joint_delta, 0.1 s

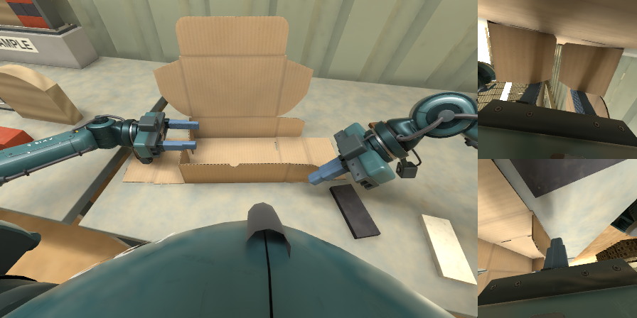R joints 104 65 -112 126 -62 51 -50, 342 -130 919, -8 62 -78, -99 -12 1, 0. L joints 44 67 -65 101 -12 50 -109, 432 157 931, 13 -99 -5, 99 13 5, 55. Torso joints 337. Base. Head 6 51. Camera 103 7 1259, 63 7 -78, 11 -99 0

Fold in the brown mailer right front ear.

R489485500454541495447500 L496496493494492499498503 T495 B500500500
